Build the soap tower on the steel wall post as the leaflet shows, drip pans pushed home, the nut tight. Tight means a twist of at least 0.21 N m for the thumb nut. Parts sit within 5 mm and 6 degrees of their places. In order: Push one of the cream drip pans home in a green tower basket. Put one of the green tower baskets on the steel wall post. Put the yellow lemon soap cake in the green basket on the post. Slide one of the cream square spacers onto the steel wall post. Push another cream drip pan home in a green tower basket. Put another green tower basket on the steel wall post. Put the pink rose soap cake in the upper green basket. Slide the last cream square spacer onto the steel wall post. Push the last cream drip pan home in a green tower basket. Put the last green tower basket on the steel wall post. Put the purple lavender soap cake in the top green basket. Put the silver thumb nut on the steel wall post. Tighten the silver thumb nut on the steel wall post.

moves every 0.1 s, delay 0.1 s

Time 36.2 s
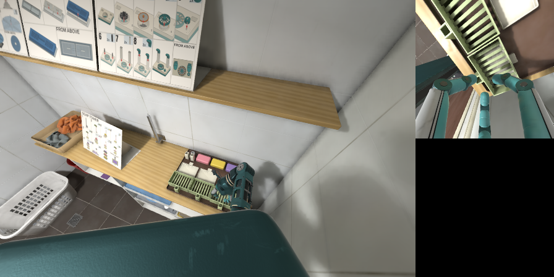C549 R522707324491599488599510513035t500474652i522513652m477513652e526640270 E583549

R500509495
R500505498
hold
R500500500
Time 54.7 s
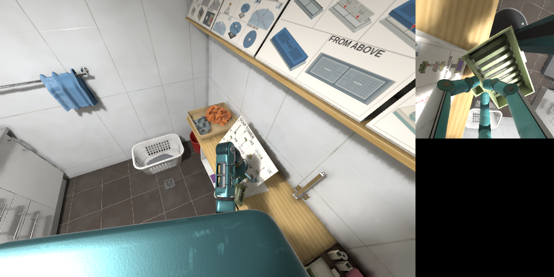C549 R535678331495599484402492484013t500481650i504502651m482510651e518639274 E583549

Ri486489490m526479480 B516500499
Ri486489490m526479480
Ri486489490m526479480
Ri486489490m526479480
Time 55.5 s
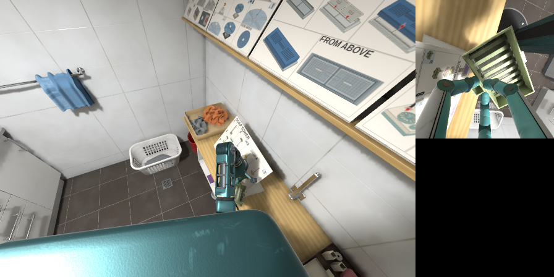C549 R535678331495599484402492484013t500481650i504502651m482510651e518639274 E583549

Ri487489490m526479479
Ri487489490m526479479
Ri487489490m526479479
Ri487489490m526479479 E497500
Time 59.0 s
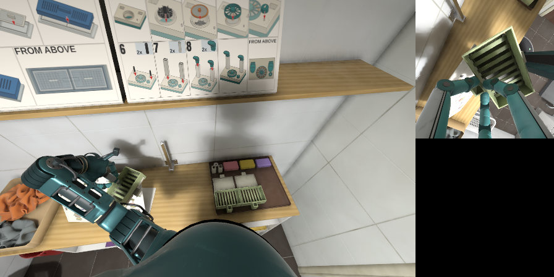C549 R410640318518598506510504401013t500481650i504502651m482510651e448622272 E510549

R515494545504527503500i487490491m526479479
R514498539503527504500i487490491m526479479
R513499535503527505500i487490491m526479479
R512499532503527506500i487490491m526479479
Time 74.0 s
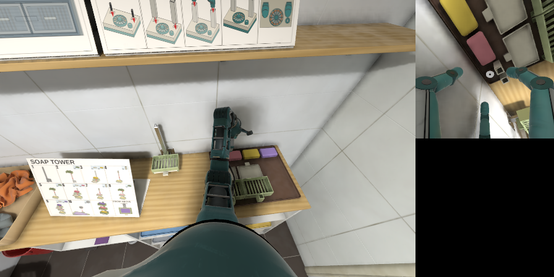C549 R530655379495600508419501441092t500445652i547527652m453527652e511623304 E510549

R500521500e500521500
R500520500e500521500
R500521500e500521500
R500521500e500521500
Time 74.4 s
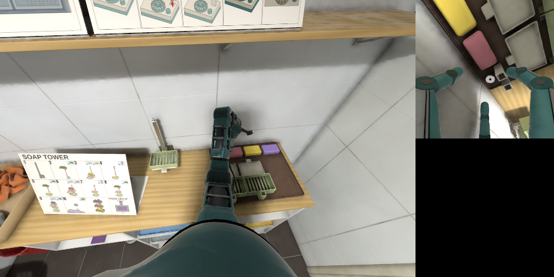C549 R530655379495600508419501441092t500445652i547527652m453527652e511623304 E510549

R500522500e500521500
R500520500e500521500
R500517499e500520501
R500512500e500517502
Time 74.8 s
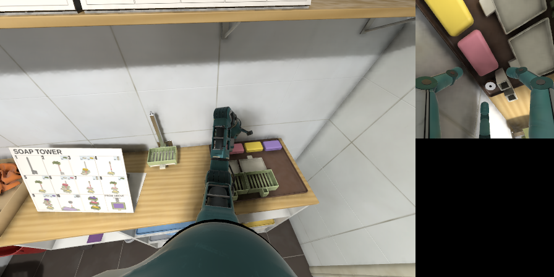C549 R530655379495600508419501441092t500445652i547527652m453527652e511623304 E510549

R500507500e500510502
hold
hold
R502499499
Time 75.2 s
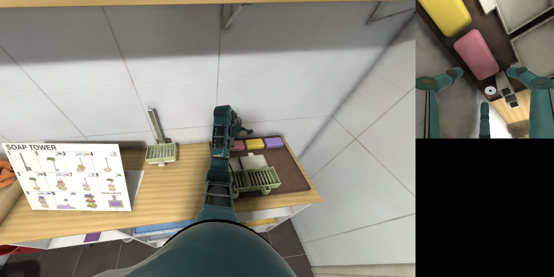C549 R530653379495600507419501441092t500445652i547527652m453527652e511622304 E510549

R507499499
R516496497500500501500
R525493496
R536490495499500501500
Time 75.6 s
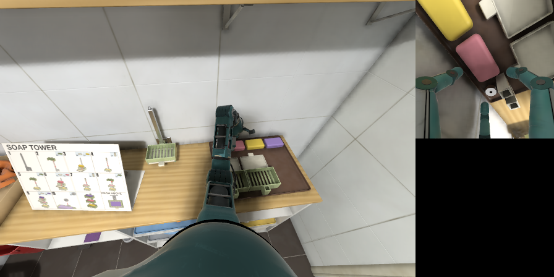C549 R532653379495600508419501441092t500445652i547527652m453527652e513622304 E510549

R545489495
R553488498499500500500
R555489504498500499500
R548493513497500498500
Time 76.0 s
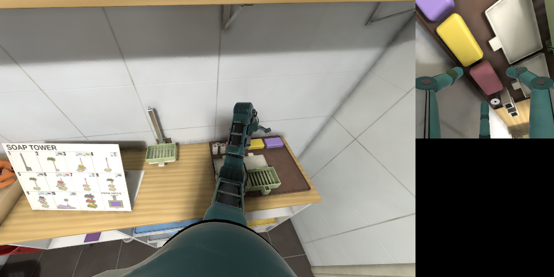C549 R551648377494600506419499441092t500445652i547527652m453527652e523618306 E510549

R538499519497499496500
R523507519497499496500
R512512516498499496500
R504512510
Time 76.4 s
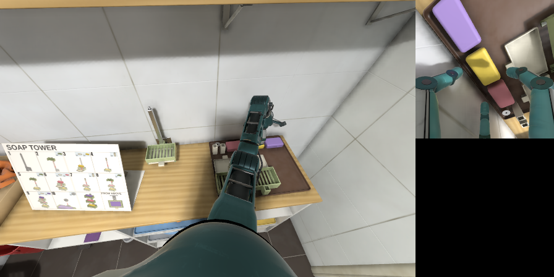C549 R567647383497600501420498441092t500445652i547527652m453527652e532605312 E510549

R500510504500500499500
hold
hold
hold
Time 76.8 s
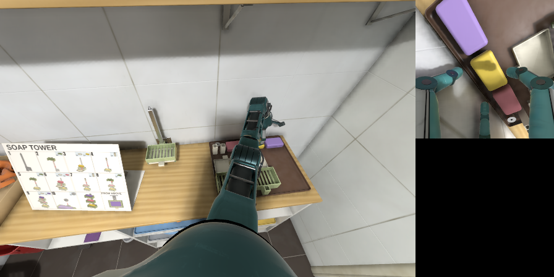C549 R569651386499600500420499440092t500445652i547527652m453527652e532601314 E510549

hold
R500504499
R500507499
R500512498
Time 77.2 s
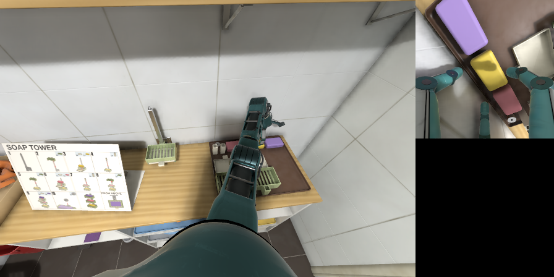C549 R569652386499600500420499440092t500445652i547527652m453527652e532602314 E510549

R499516498500499500500
R499518498
R500516499
R500511500
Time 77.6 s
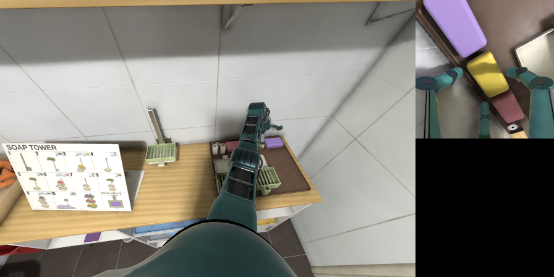C549 R568658385499600500420499440092t500445652i547527652m453527652e531604313 E510549

R500507500
hold
R500501500
Rt500503500i497498500m503498500
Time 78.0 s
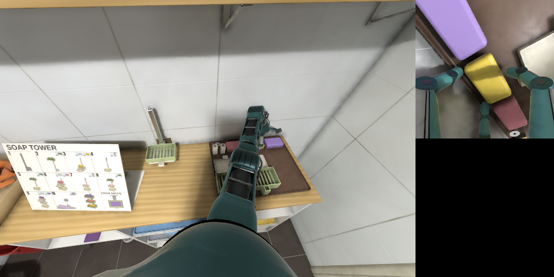C549 R568661385499600500420499440092t500445652i547527652m453527652e531605312 E510549

Rt500505500i495497500m505497500
Rt500505500
Rt500505500i496497500m504497500
Rt500505500i496498500m504497500
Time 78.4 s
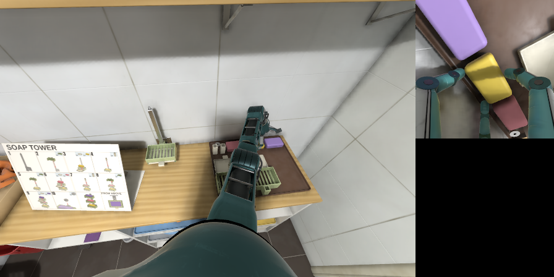C549 R568661385499600500420499440084t500449652i543525652m456525652e531605312 E510549

Rt500505500i496498500m504498500
Rt500499500i500500501m504498500
Rm504497500
hold
Ri500500499m501500500
Rt500506500i493496499m506497499
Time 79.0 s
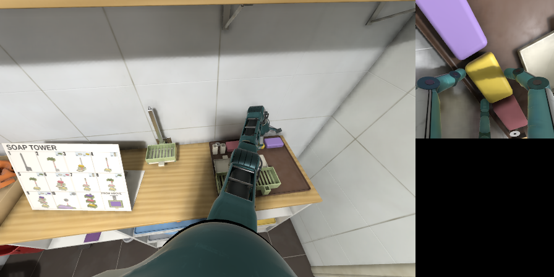C549 R568661385499600500420499440079t500451652i543525653m461523653e531605312 E510549

Rt500512498i486492497m513493497
Rt500515497i481489496m518490495
hold
hold
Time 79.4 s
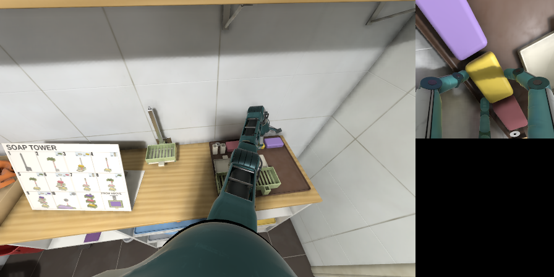C549 R568661385499600500420499440070t500459651i543525653m465520651e531605312 E510549

R500498500
R500494500m512493497
R500488500
R500483500
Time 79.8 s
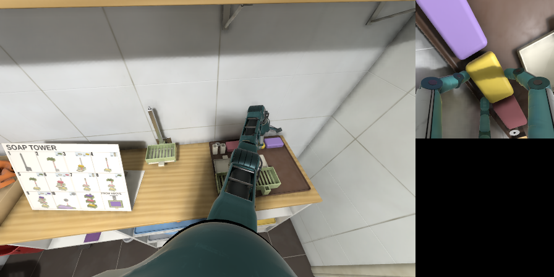C549 R568660385499600500420499440069t500460651i543525653m466519651e531605312 E510549

R500477500
R500475500
R500480500
R500488500
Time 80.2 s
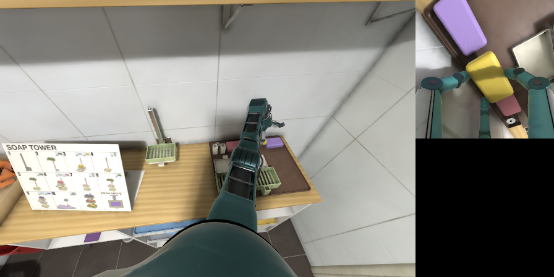C549 R568652385499600500420500440069t500460651i543525653m466519651e532604313 E510549

R500494500
hold
hold
R497498497
R493497494499501500500
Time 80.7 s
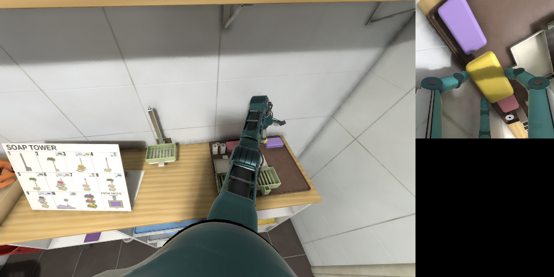C549 R568649385499600500420499440069t500460651i543525653m466519651e532602313 E510549

R486495489
R478491484499501501500
R465487479
R454483477498499500500
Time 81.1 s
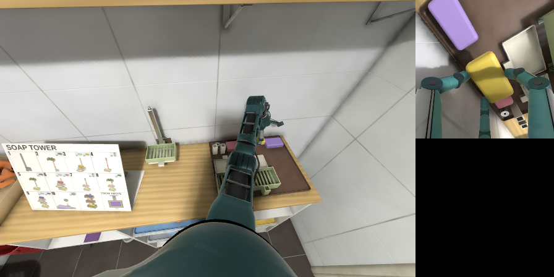C549 R563647381499600499419499441069t500460651i543525653m466519651e529609311 E510549

R443482479498497500500
R436482483499496499500
R432485486499494499500
R430489489499492499500
